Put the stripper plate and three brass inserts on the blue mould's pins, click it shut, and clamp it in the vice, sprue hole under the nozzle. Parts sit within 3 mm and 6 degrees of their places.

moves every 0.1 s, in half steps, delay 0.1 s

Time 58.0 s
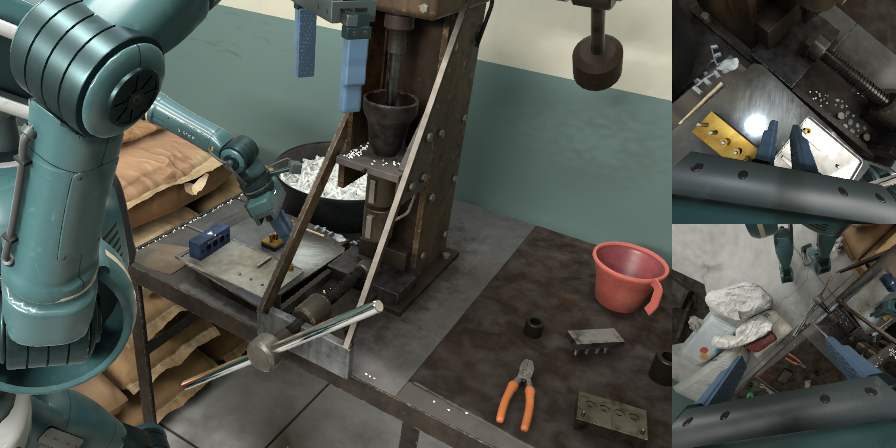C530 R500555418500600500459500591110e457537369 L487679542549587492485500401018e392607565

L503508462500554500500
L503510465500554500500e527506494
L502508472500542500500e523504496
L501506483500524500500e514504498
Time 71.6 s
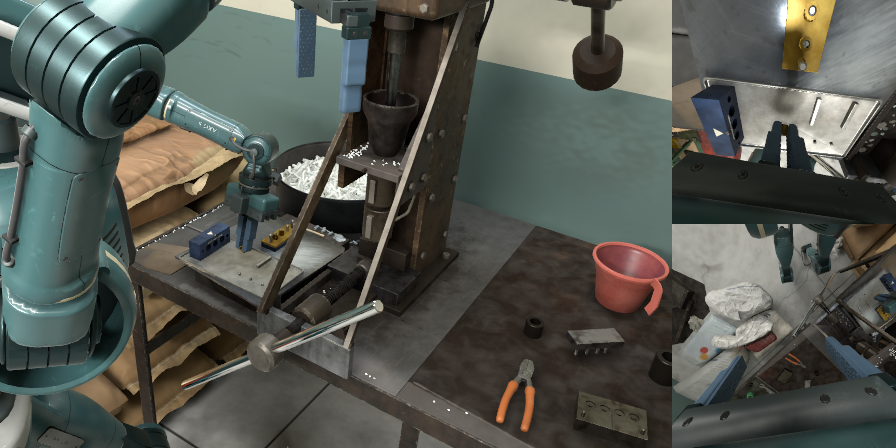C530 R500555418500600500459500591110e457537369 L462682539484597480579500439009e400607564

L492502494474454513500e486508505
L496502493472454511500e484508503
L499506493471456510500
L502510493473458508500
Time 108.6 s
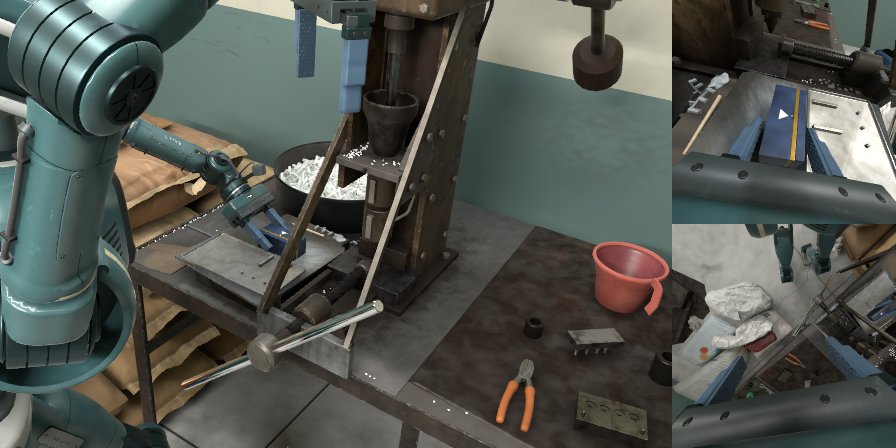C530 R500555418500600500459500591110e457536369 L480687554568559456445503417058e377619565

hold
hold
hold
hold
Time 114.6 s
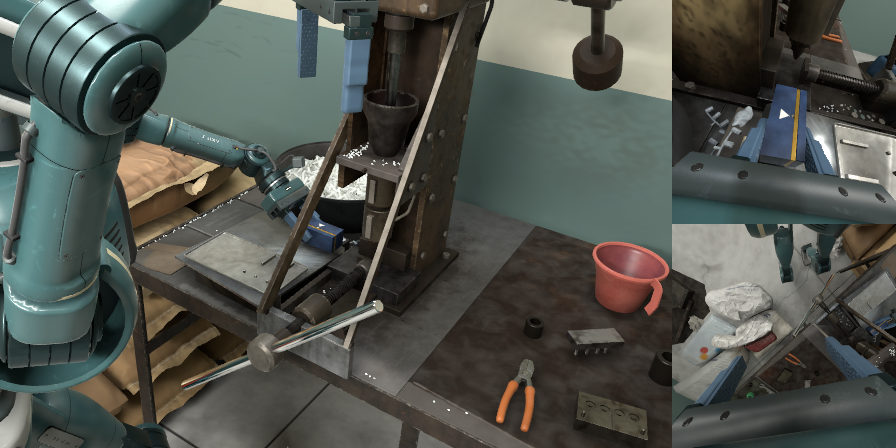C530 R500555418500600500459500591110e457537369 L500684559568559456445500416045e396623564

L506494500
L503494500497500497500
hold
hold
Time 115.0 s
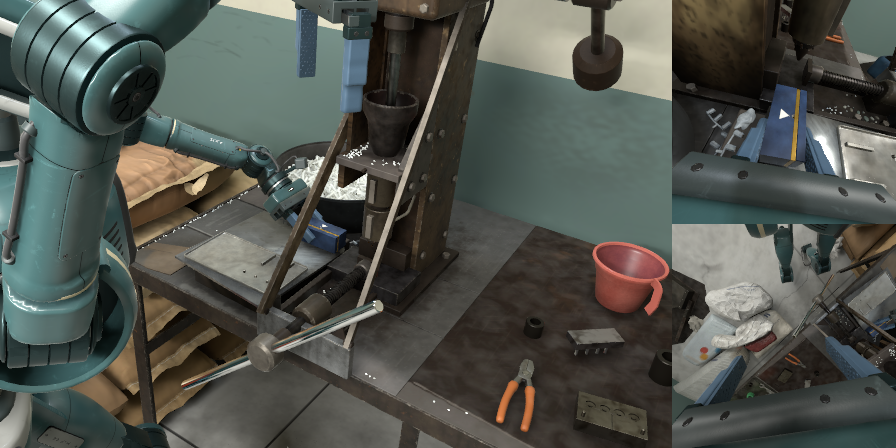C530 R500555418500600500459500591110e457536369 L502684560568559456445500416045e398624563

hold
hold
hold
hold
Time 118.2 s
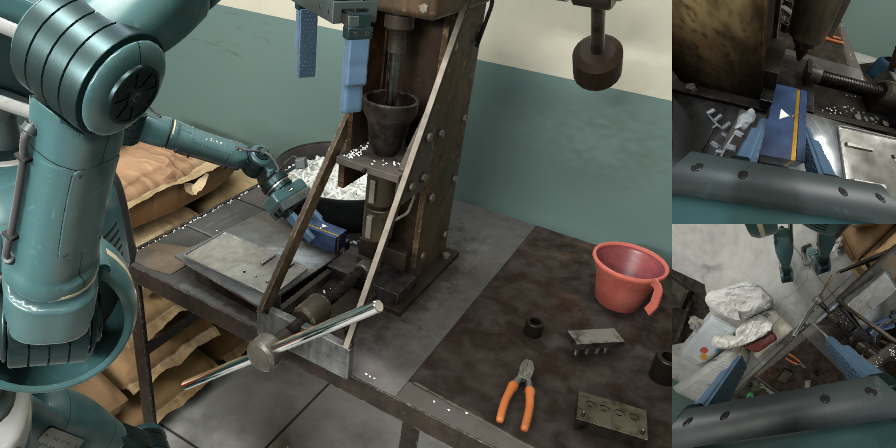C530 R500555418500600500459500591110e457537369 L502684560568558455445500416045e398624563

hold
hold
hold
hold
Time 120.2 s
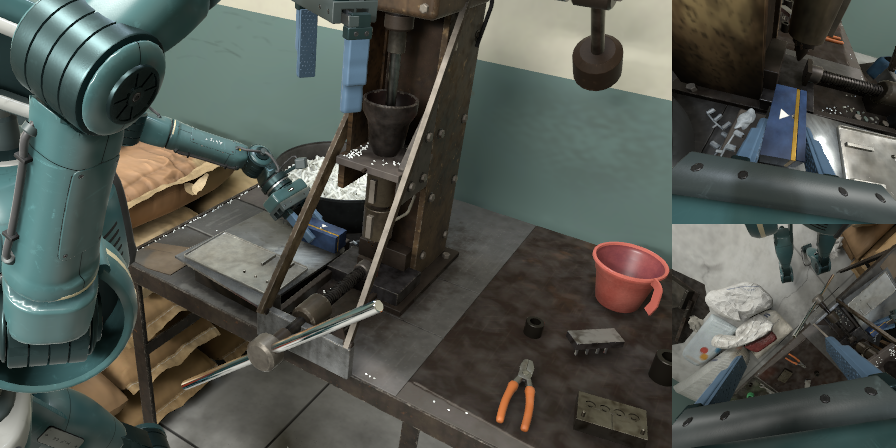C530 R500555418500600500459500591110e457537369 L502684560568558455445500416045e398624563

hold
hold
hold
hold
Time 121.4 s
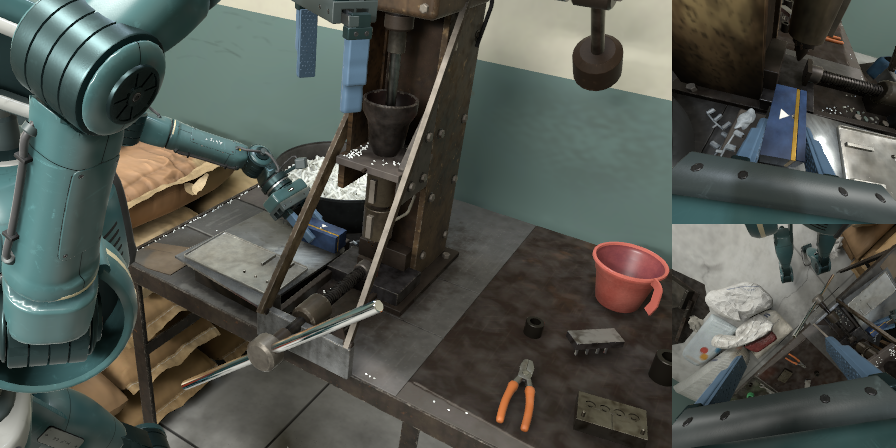C530 R500555418500600500459500591110e457537369 L502684560568558455445500416045e398624563

hold
hold
hold
hold
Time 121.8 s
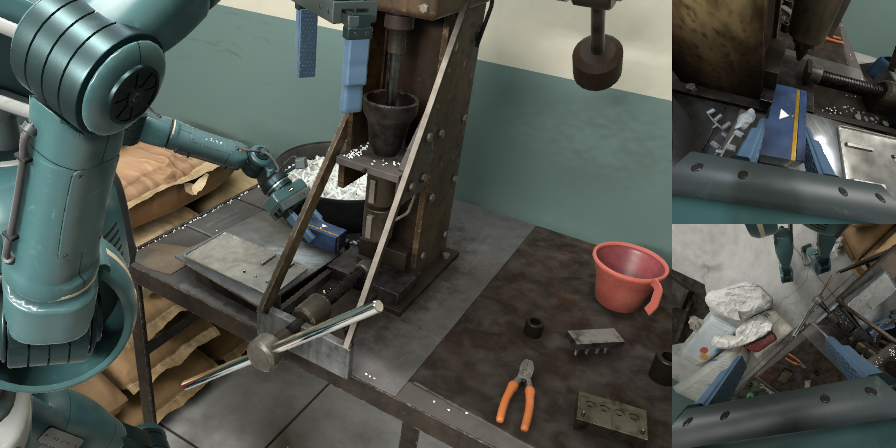C530 R500555418500600500459500591110e457537369 L502684560568558455445500416045e398624563

L508494490500500497500
L517494480502500496500
L526496472
L530496473500500497500
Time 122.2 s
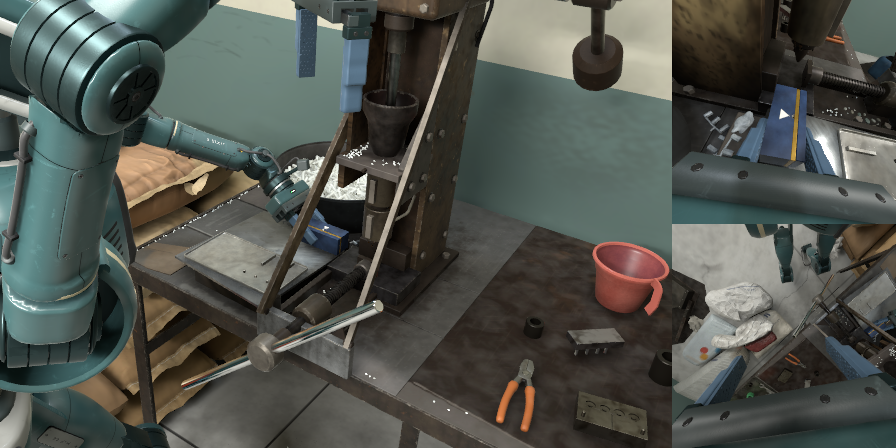C530 R500555418500600500459500591110e457537369 L504685558568559456446501416045e399624563

L531496478500500497500
L532494479
L531494480e529498493
L528492483
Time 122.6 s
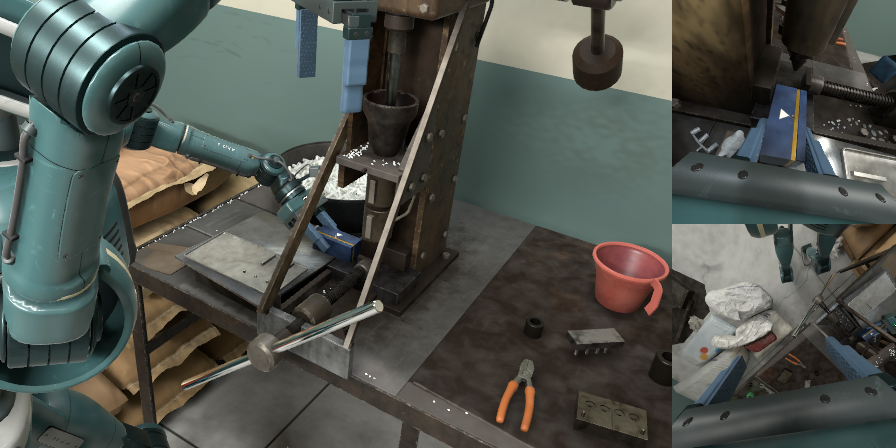C530 R500555418500600500459500591110e457537369 L511685552568559457445502416045e405626561

L522494486
L515496489
L507498493
L504498496
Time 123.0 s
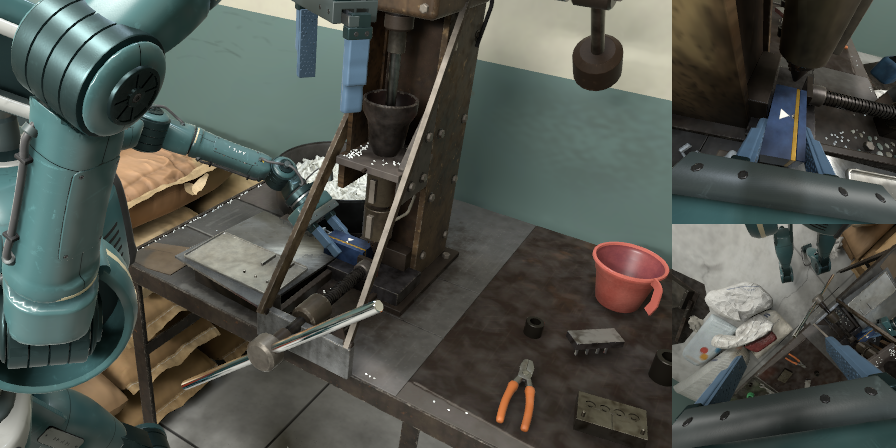C530 R500555418500600500459500591110e457537369 L516686549568559457445502416045e411625560

L501498499
L500498500
R499500499
hold
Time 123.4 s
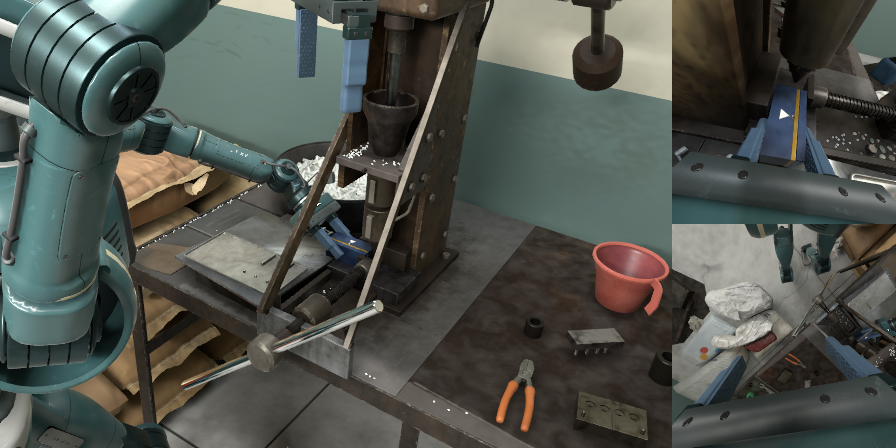C530 R500555418500600500459500591110e457537369 L517687549568558456445501416045e412626559

hold
hold
hold
L500500500500500500500
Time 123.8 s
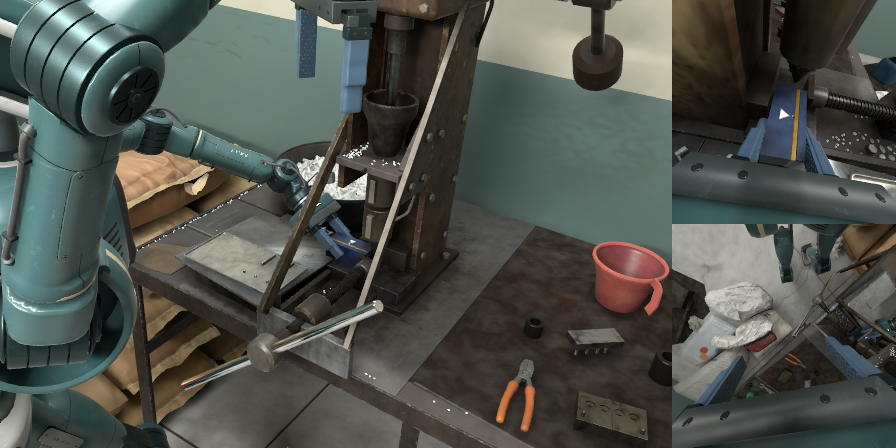C530 R500555418500600500459500591110e457537369 L517687549568558456445501416045e412626559

hold
hold
hold
hold
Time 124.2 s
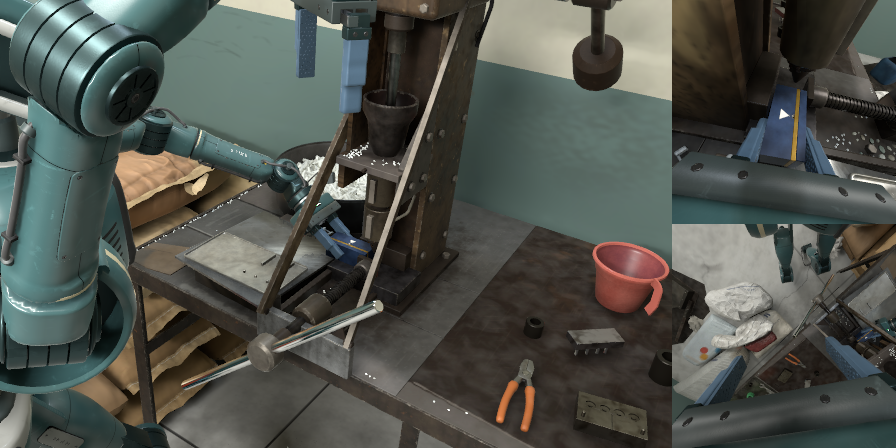C530 R500555418500600500459500591110e457537369 L517687549568558456445501416045e412626559

hold
hold
hold
L500500500500500500510
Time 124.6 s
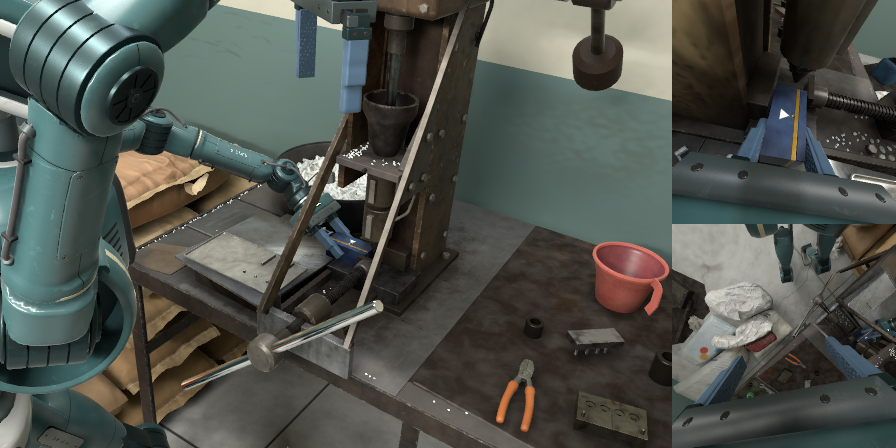C530 R500555418500600500459500591110e457537369 L517687549568558456445501416045e412626559

L499498499501500499509
L499498499500500497500
L497500500
hold
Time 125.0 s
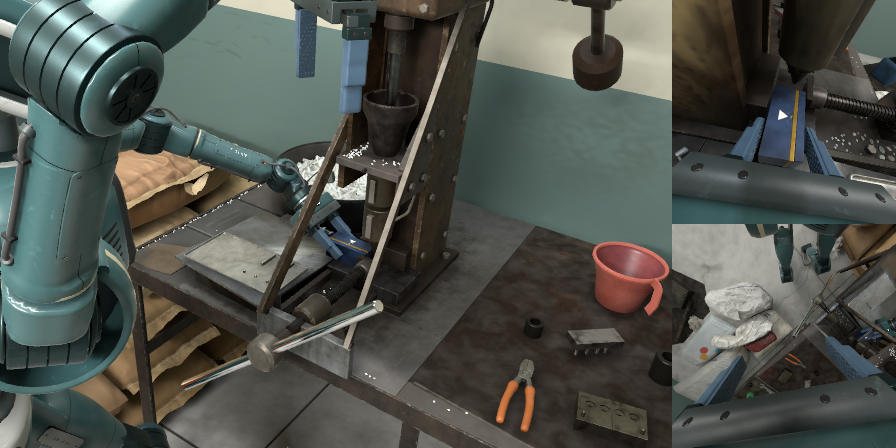C530 R500555418500600500459500591110e457537369 L517686548569558456445502416054e411626559

L488498508
L475500517
L463500525499500501500
L459500529
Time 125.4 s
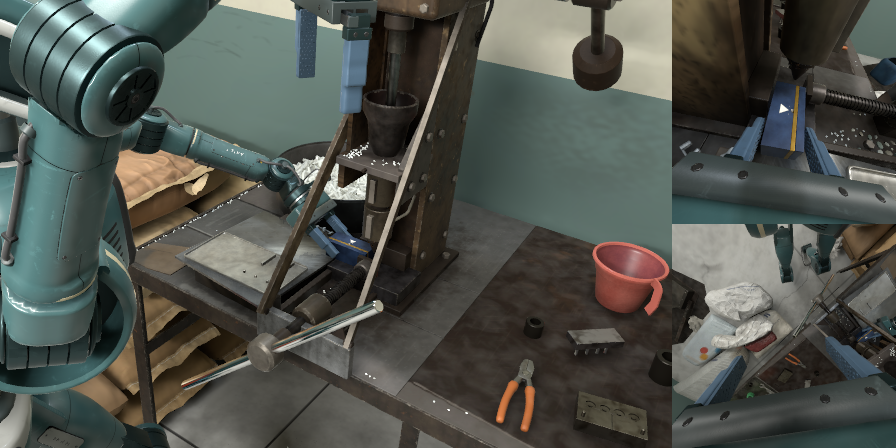C530 R500555418500600500459500591110e457537369 L514686550569558456446502416054e409626560

L466500522497500500500
L479500513
L488500508
L491500505
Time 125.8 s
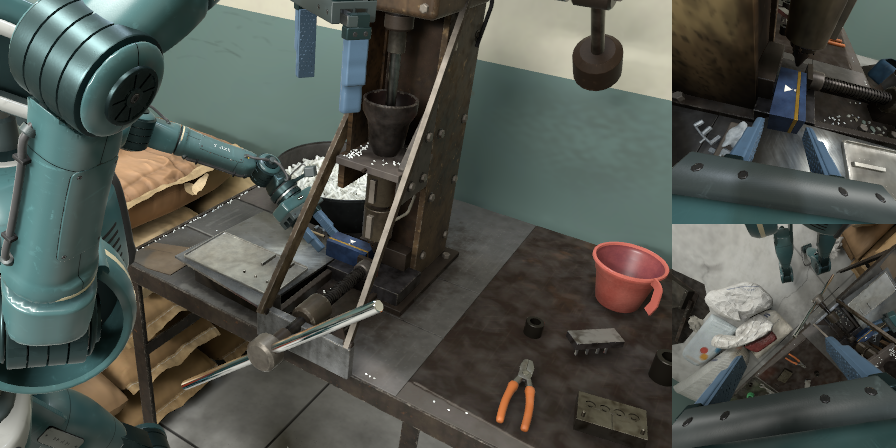C530 R500555418500600500459500591110e457537369 L507686555569557456446500416054e402626562

L496500504
hold
hold
hold
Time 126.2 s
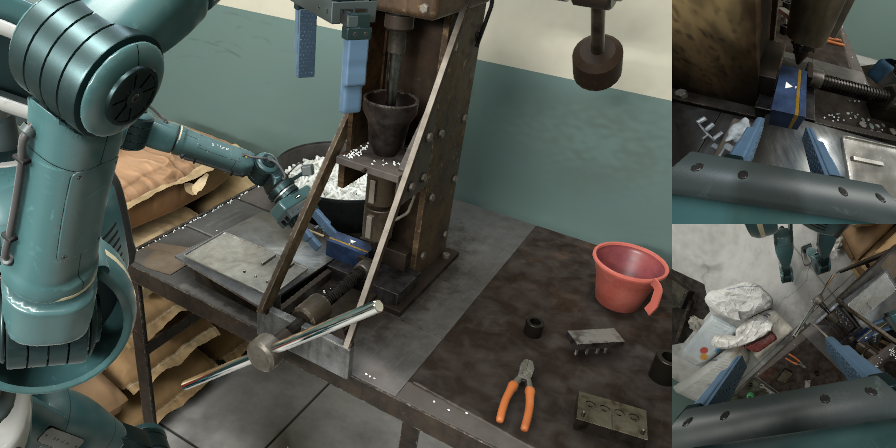C530 R500555418500600500459500591110e457537369 L506686556569557455446500416054e402626562

hold
hold
hold
hold
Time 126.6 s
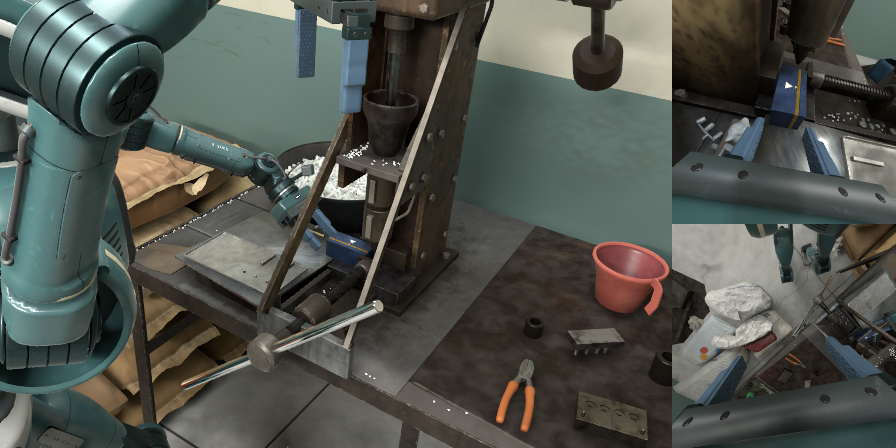C530 R500555418500600500459500591110e457537369 L506686556569557455446500416054e402626562

hold
hold
hold
hold
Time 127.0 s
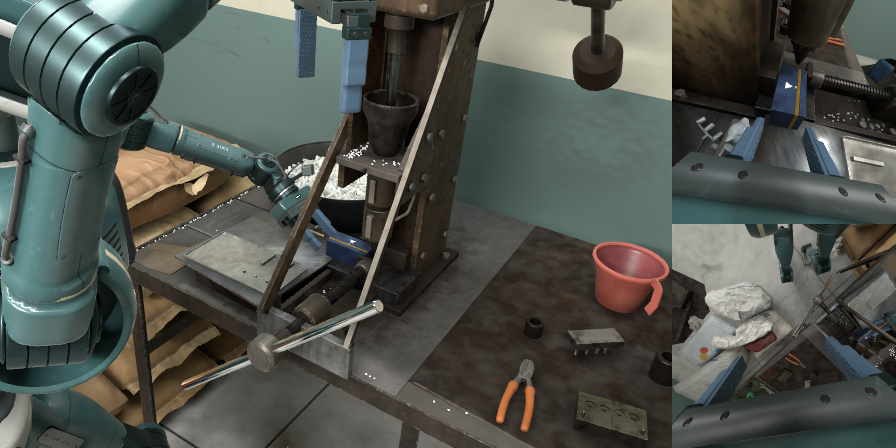C530 R500555418500600500459500591110e457537369 L506686556569557455446500416054e402626562

hold
hold
hold
hold
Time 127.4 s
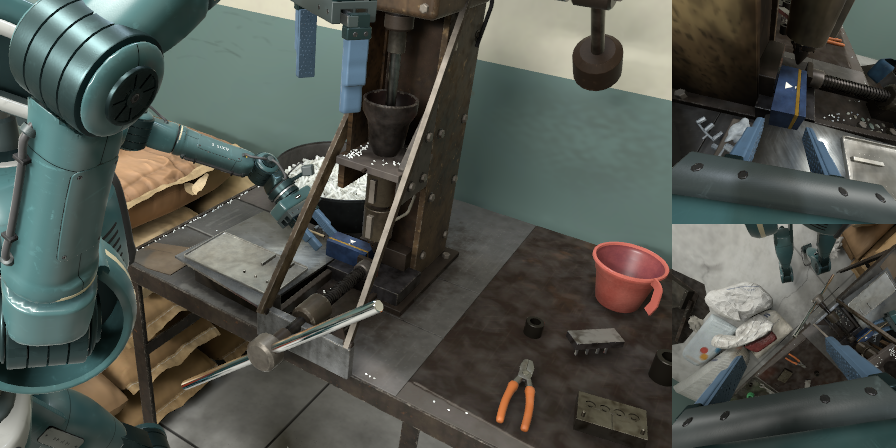C530 R500555418500600500459500591110e457537369 L506686556569557455446500416054e402626562

hold
hold
hold
hold
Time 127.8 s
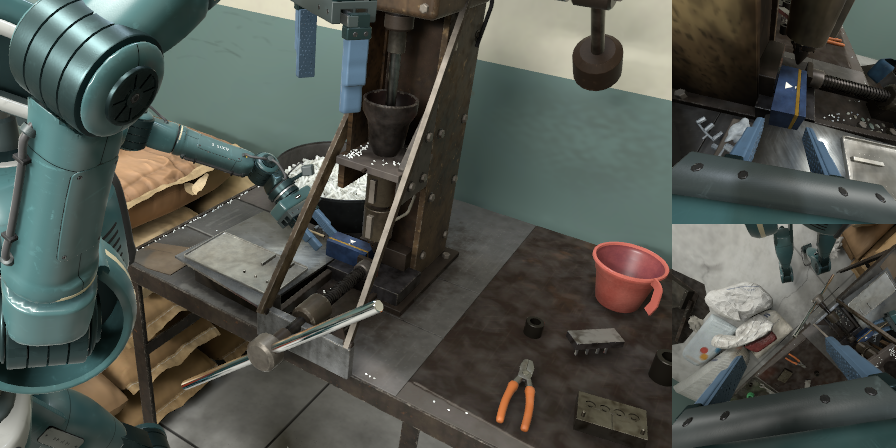C530 R500555418500600500459500591110e457537369 L506686556569557455446500416054e402626562

hold
hold
hold
hold
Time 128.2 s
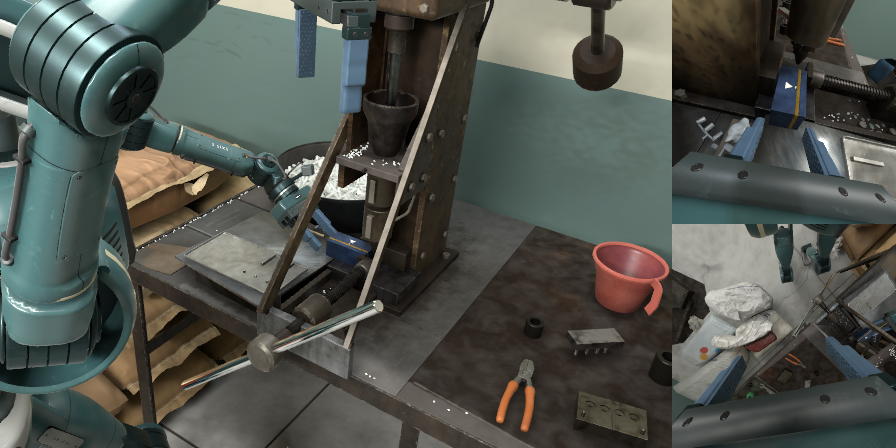C530 R500555418500600500459500591110e457537369 L506686556569557455446500416054e402626562

hold
hold
hold
hold
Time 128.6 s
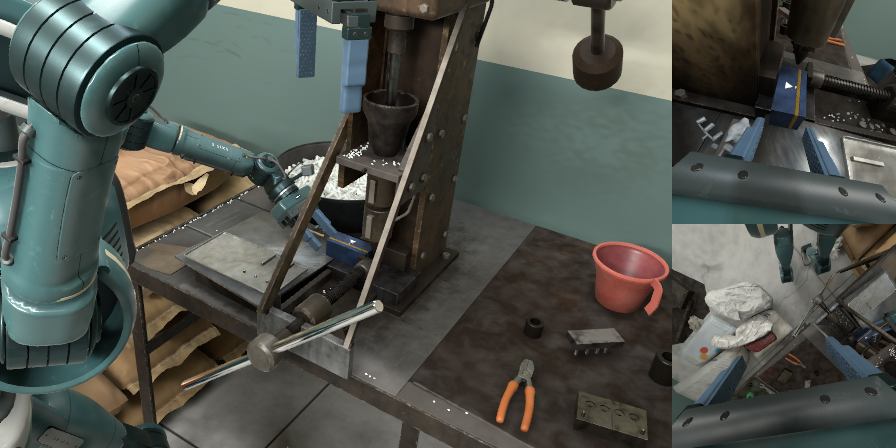C530 R500555418500600500459500591110e457537369 L506686556569557455446500416054e402626562

hold
hold
hold
hold
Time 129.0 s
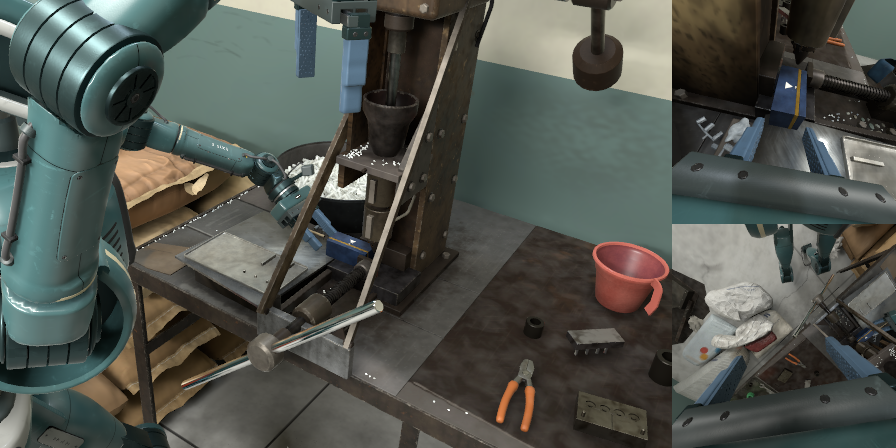C530 R500555418500600500459500591110e457537369 L506686556569557455446500416054e402626562

hold
hold
hold
hold
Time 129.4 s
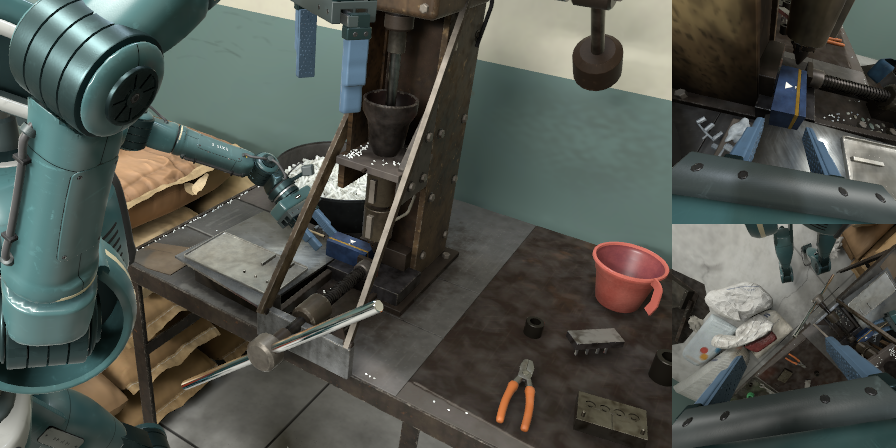C530 R500555418500600500459500591110e457537369 L506686556569557455446500416054e402626562

hold
hold
hold
hold
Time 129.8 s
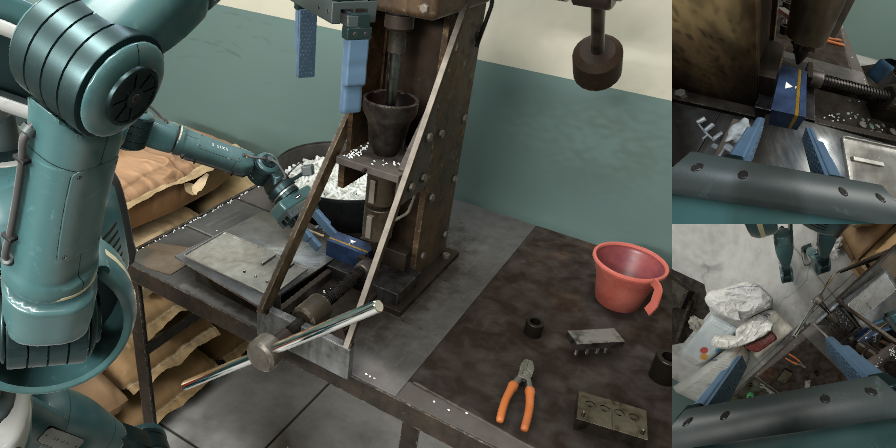C530 R500555418500600500459500591110e457537369 L506686556569557455446500416054e402626562

hold
hold
hold
hold
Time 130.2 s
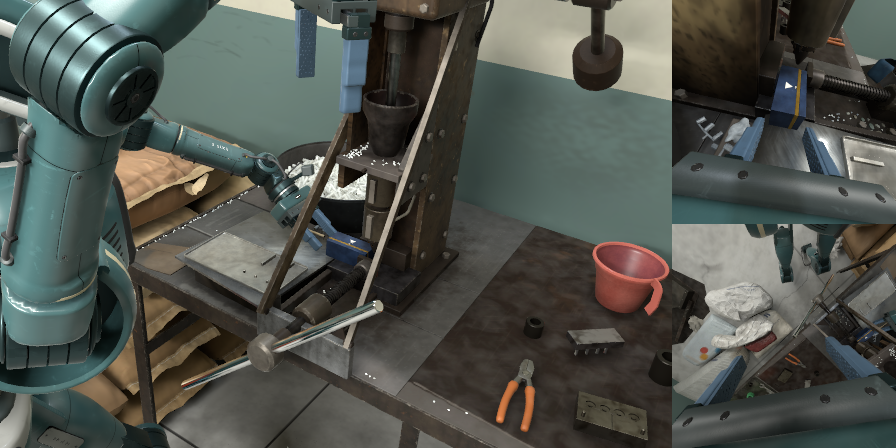C530 R500555418500600500459500591110e457537369 L506686556569557455446500416054e402626562

hold
hold
hold
hold
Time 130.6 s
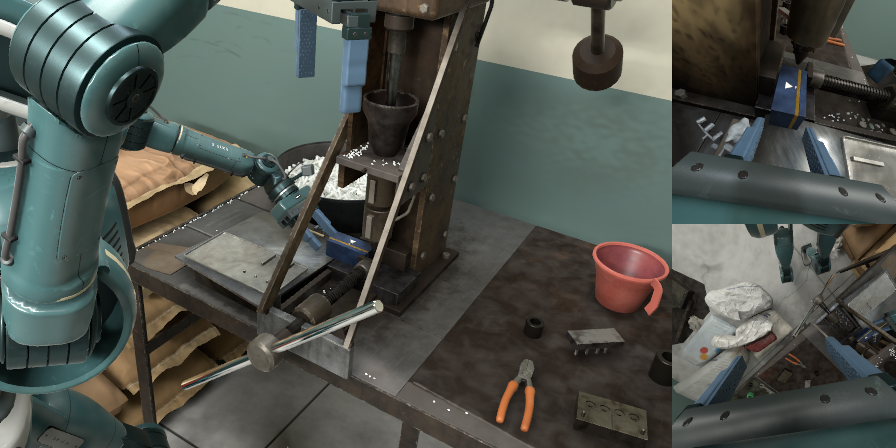C530 R500555418500600500459500591110e457537369 L506686556569557455446500416054e402626562

hold
hold
hold
hold
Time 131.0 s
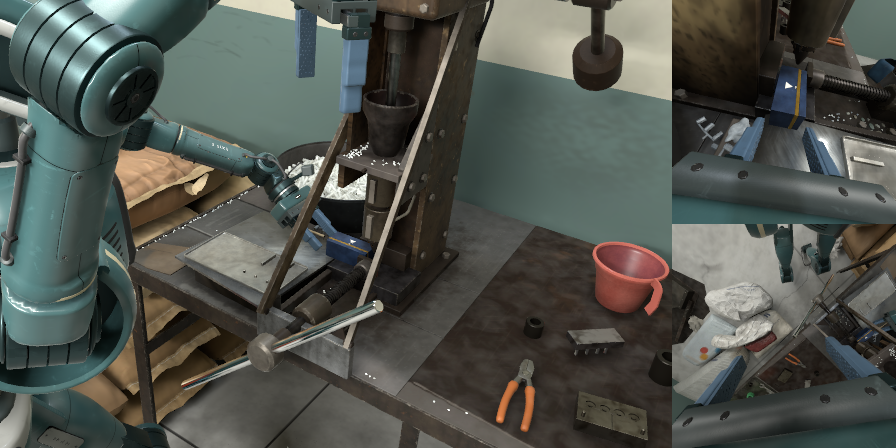C530 R500555418500600500459500591110e457537369 L506686556569557455446500416054e402626562

hold
hold
hold
hold
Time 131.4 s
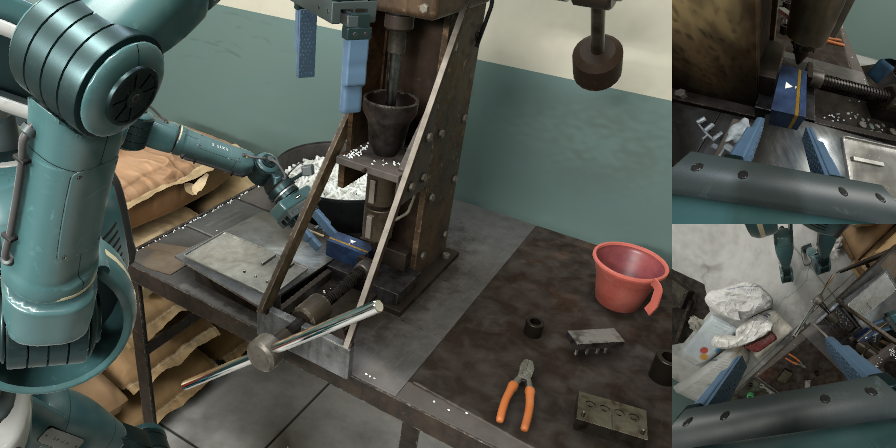C530 R500555418500600500459500591110e457537369 L506686556569557455446500416054e402626562

hold
hold
hold
hold
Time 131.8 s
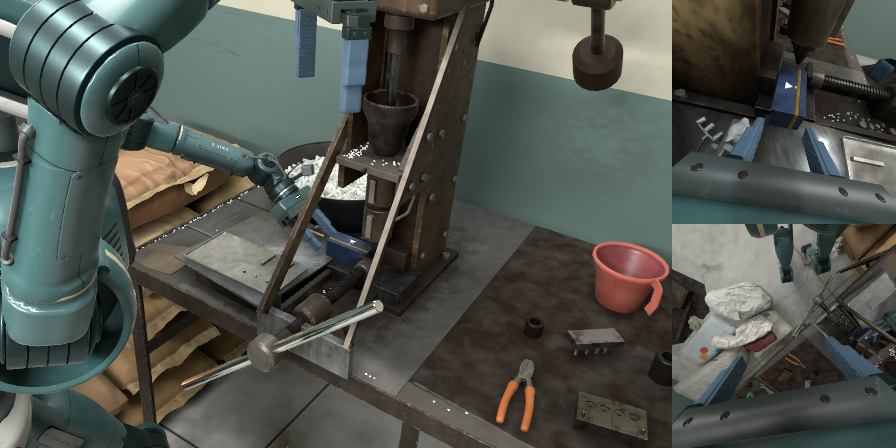C530 R500555418500600500459500591110e457537369 L506686556569557455446500416054e402626562

hold
hold
L499500501499500501462
hold
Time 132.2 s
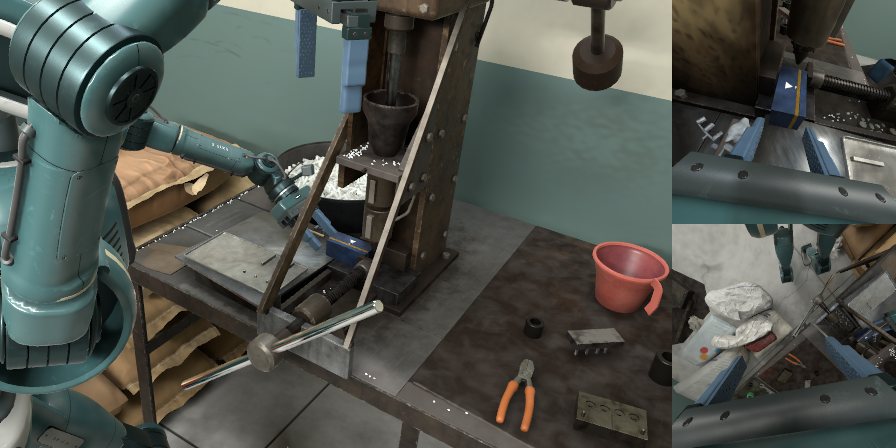C530 R500555418500600500459500591110e457537369 L506686556569557455446500416054e402626562

hold
hold
hold
hold
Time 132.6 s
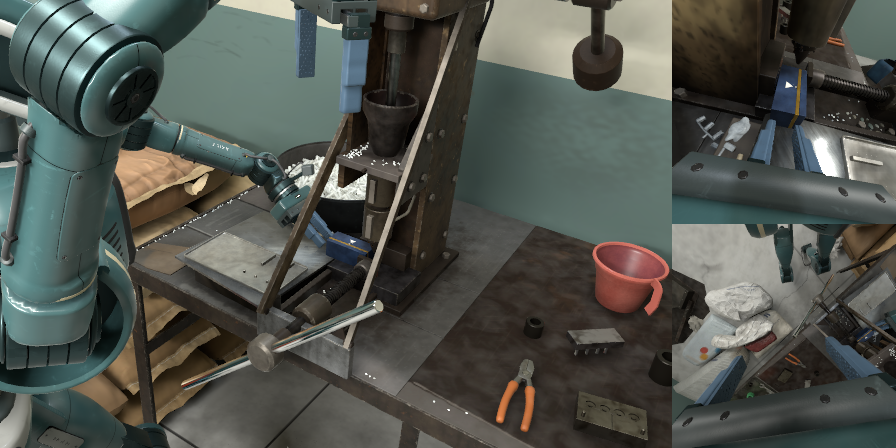C530 R500555418500600500459500591110e457537369 L506686556569557455446499416020e402626562

hold
hold
L503500497503502500500
L509502495
L516502491501502501500
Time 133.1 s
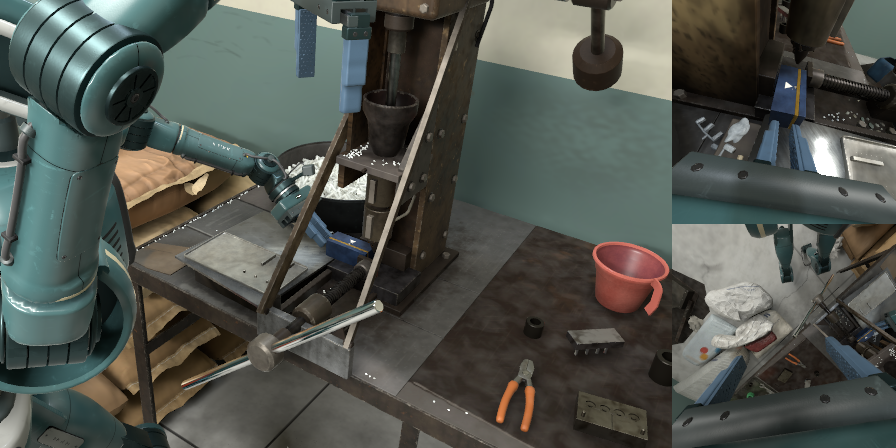C530 R500555418500600500459500591110e457537369 L507686556568558455445500417016e402626562

L523502484501502501500
L532500476
L540498470
L540498470
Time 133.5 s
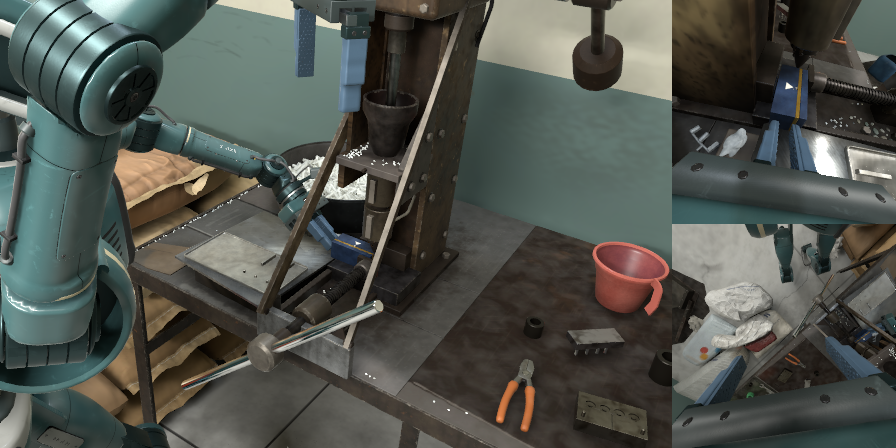C530 R500555418500600500459500591110e457537369 L511687553567559455444501417016e406626561

L538498471
L533498473
L524498479
L518498484
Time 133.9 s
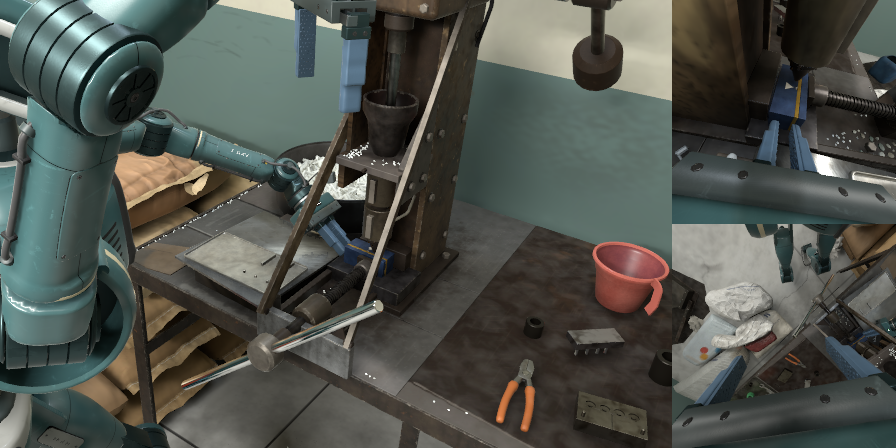C530 R500555418500600500459500591110e457537369 L518687549567559455444501417016e412627559

L516498485
L515498487
hold
L509498492
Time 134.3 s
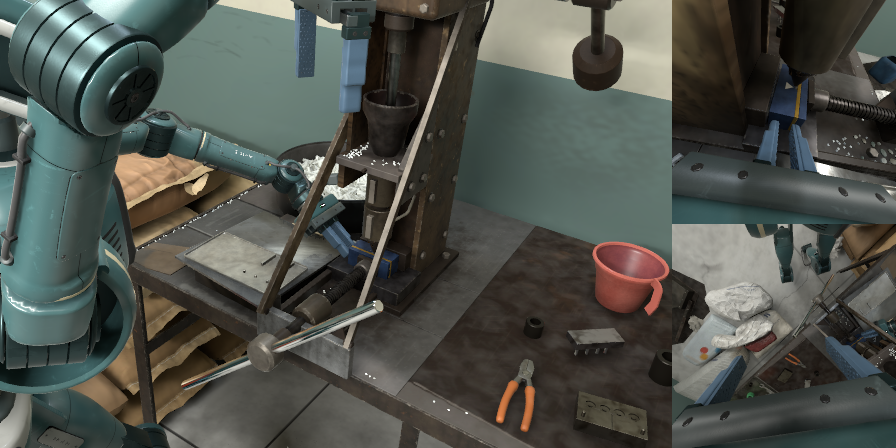C530 R500555418500600500459500591110e457537369 L520687548567559455444501417016e414627558

L507498493
hold
hold
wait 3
R508522515501498504460e526510499 L496498501
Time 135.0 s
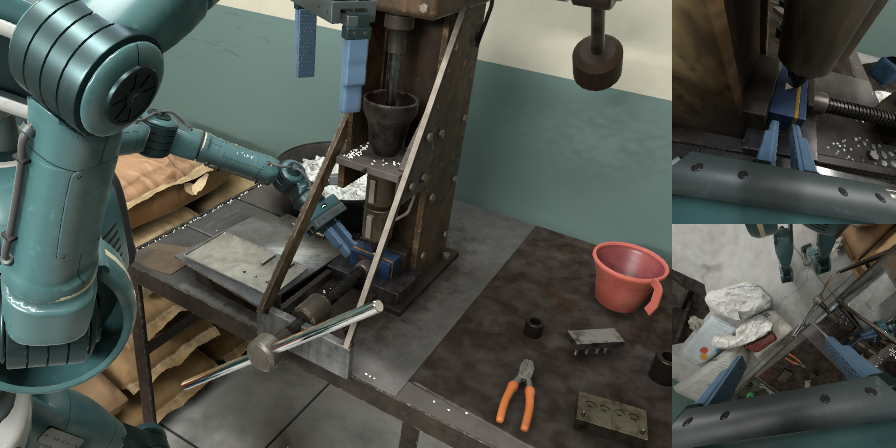C530 R500555418500600500459500591110e457537369 L520687547567559455444501417016e415627557

R519546534501494507460e552522499 L487498506
R531572553504492510460e578534503 L479498513
R534592571506492513460e594550509 L472490520
R535604587514494512460e594558515 L465480524
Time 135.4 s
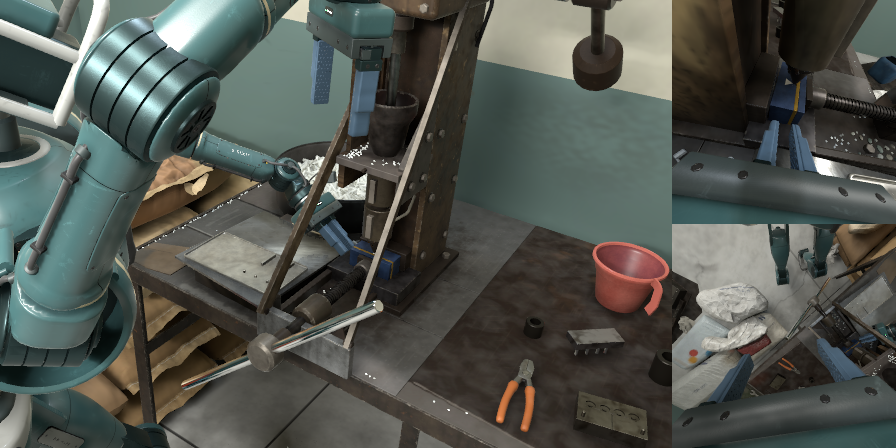C530 R505567427493600501455496589084e467541369 L517686549567559455444501417016e412627559

R532610598521498511460e574550520 L460470528
R519610604525502513460e555542523 L459466529
R508608608528504513460e547540525 L460466528
R498606615532506514460e544542528 L468474521
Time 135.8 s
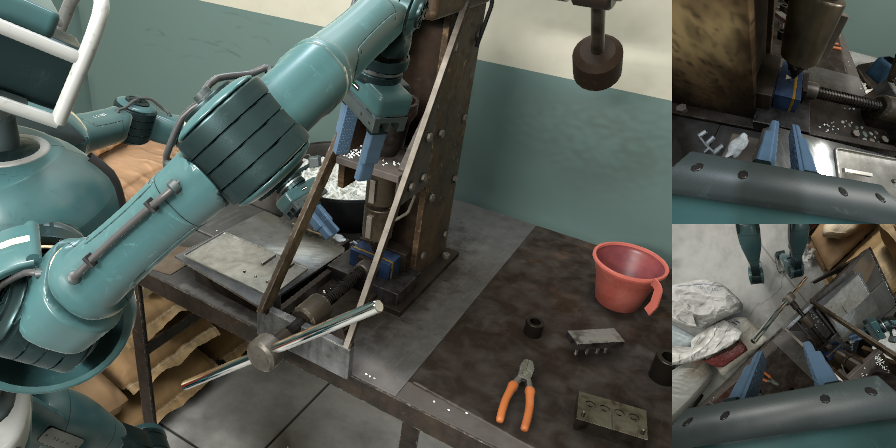C530 R510592449484597516456478587048e484552374 L508679555568558455444501417016e403623562

R487600617533510516460e542544529 L478482514
R481594611533512516465e540546526 L490490507
R482584600533514516500e534546523 L497496503
R502562571528520513500
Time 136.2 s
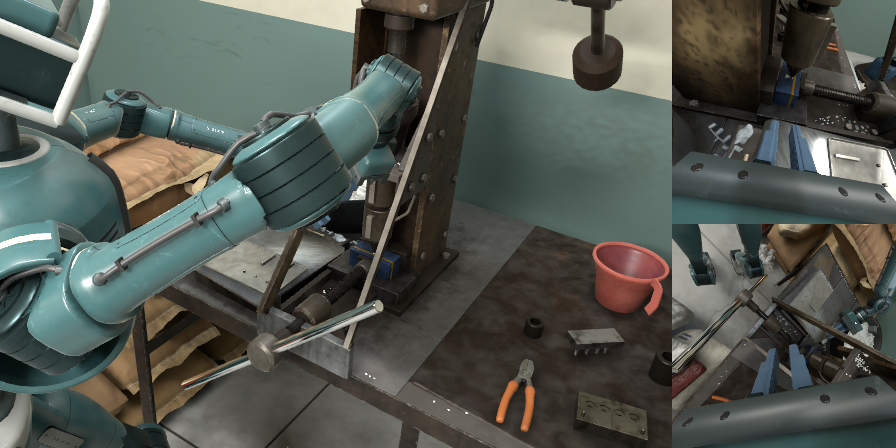C530 R508611471475590537465456583017e494562381 L504676558568558455444501417016e398620564

R519540539521524508500
R518520517513516502500
hold
hold
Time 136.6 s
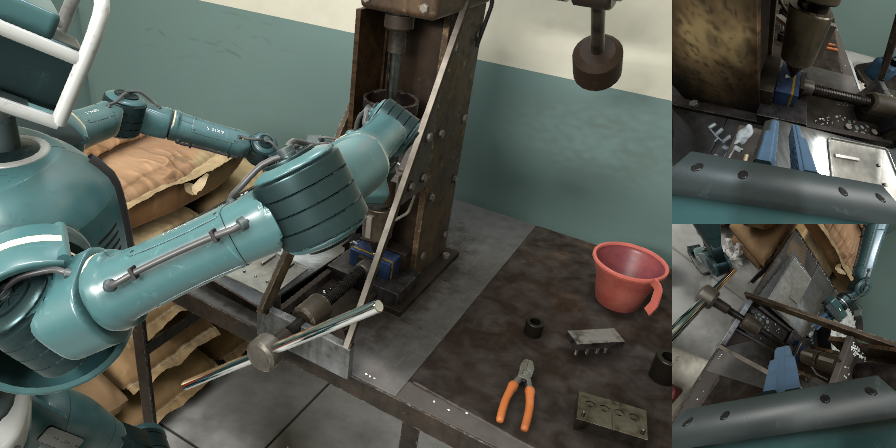C530 R509621481476581554479441578000e498569382 L504676558567558455444501417016e398620564

hold
B497498501
B489493502
B478485504
B468477506
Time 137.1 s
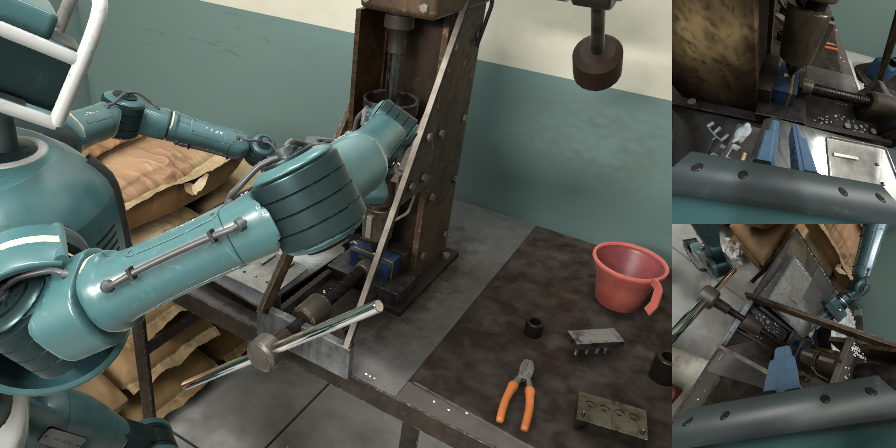C530 R508622480476581554479442578000e497569380 L502676556567558455444500417016e396620562

B461472507
B456469508
B456469508
B459472508
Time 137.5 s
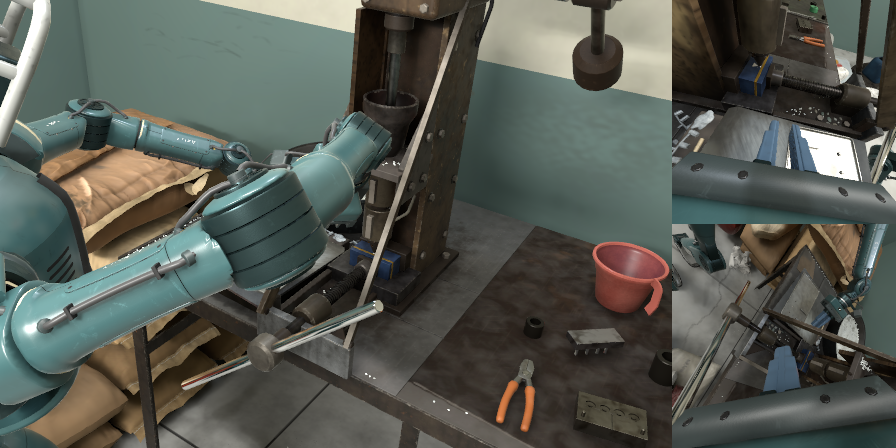C530 R499621467475581553478441578000e487569365 L491676543568558456446500416016e383621544

B465476507
B474482505
B485489503
B495496501
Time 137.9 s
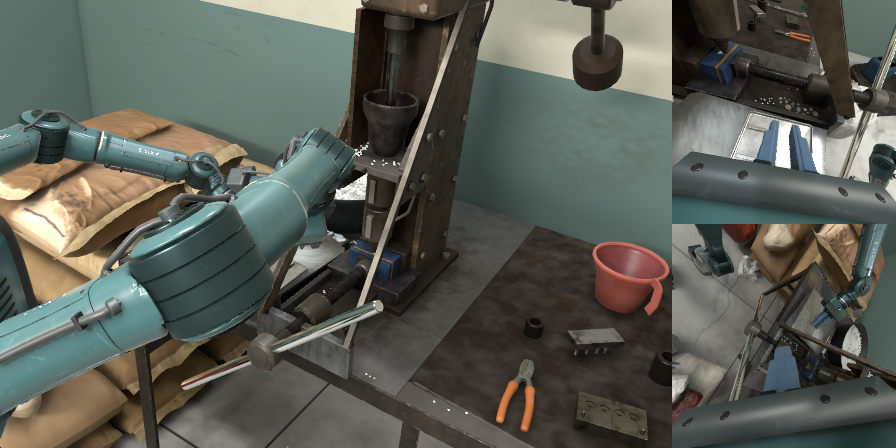C530 R486621450474581553476441577000e479569350 L477676526570558458448501415016e371620528

R503502503
hold
hold
hold
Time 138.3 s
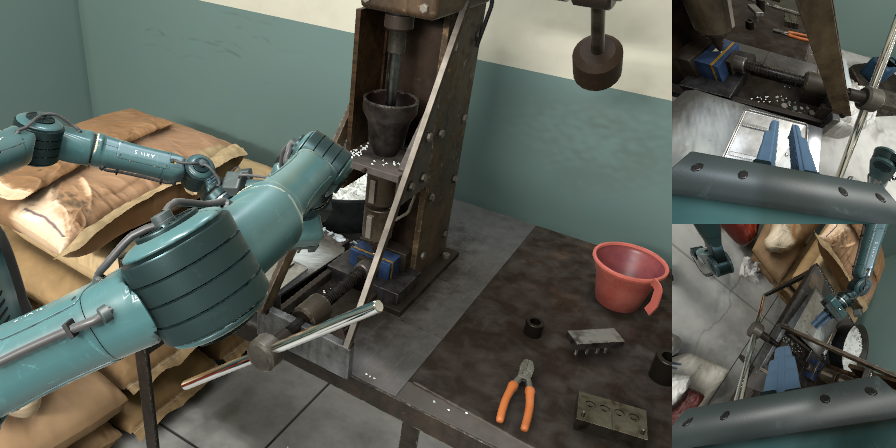C530 R485621449474581553476441577000e478569349 L476676525570558458448500414016e370620526

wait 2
R499502501
R497506505503502503500
R492514515505504506500
R489522526511506509500
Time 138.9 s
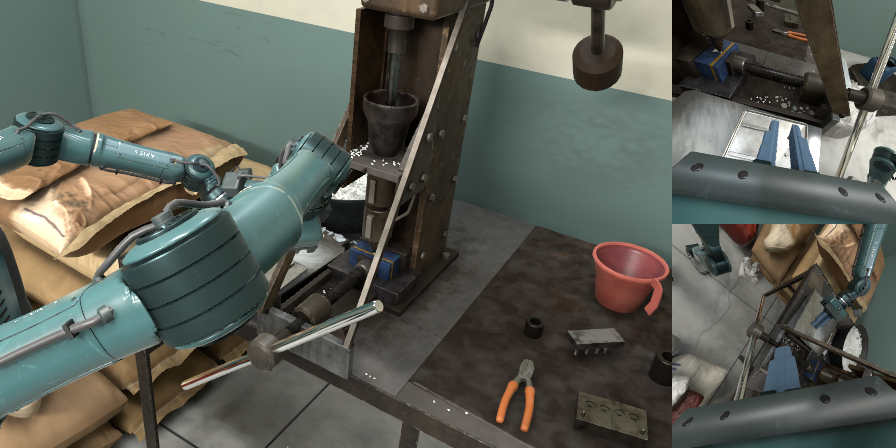C530 R485622449473580554477441577000e479569349 L476676525570558458448501415016e370620526

R483530534514508512500
R478536538516512518500e522544504
R472538544520516522500e525556504
R469540547523518525500e524560503
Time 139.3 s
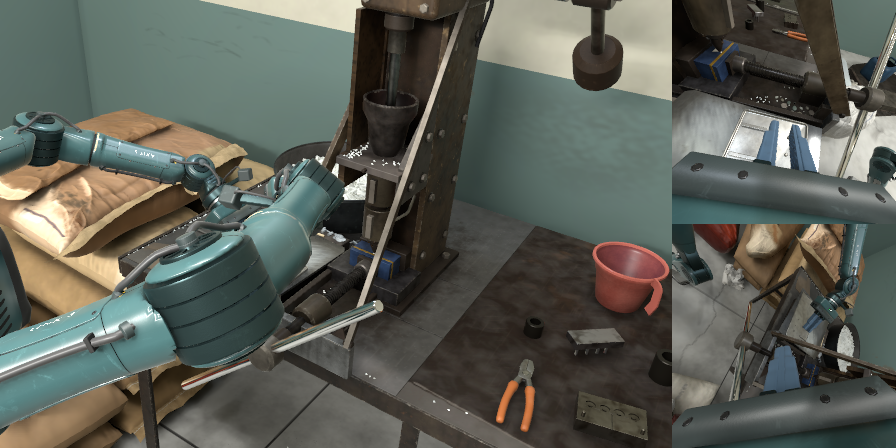C530 R481628457469572563488432572000e482576350 L476676525570558458448501415016e370620526

R466540549525522528500e524568503
R466536549527526533500e523576501
R469532544526530538500e518582500
R471528537527534543500e514590495
